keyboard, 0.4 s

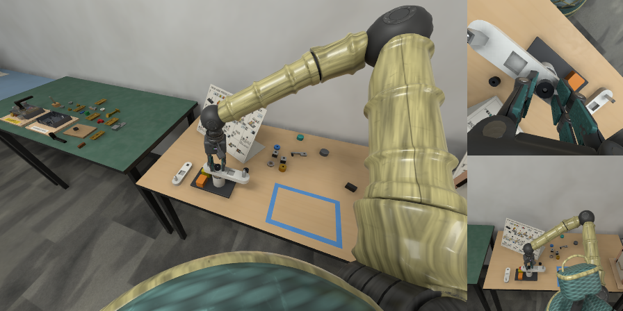R -70 555 500, -1 100 0, -100 -1 -5, 34. Base. Head -16 45. Camera 698, 0 71 71, 100 0 0

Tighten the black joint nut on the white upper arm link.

> d1 w1 q8 x15
